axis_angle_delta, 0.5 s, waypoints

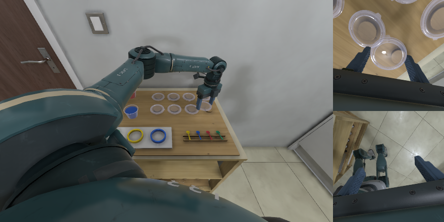R 282 -266 337, 0 0 -100, 0 -100 0, 110. L 571 256 53, -1 0 -100, 96 -29 -1, 77. Base. Head 45 43. Camera 88 58 458, 52 52 -68, 71 -71 0

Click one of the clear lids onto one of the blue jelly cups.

right position: 0.0 0.0 0.0; rotation: -0.87 -0.48 0.09 0.1
left position: -14.3 12.0 2.5; rotation: -0.23 -0.97 0.08 0.2; gripper: 7.5
base: 0.0 0.0 0.0
